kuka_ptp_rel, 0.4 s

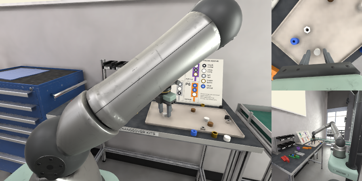R joints 68 51 66 110 -66 55 -111, 521 -196 26, 14 -11 -98, -64 -77 0, 44. Torso joints 482. Base. Camera -149 -199 385, 91 22 -35, 24 -97 1

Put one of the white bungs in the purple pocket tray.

PTP_REL {A1 0.01, A2 -0.10, A3 0.06, A4 -0.03, A5 0.14, A6 0.05, A7 -0.09}
GRIP(0.0)
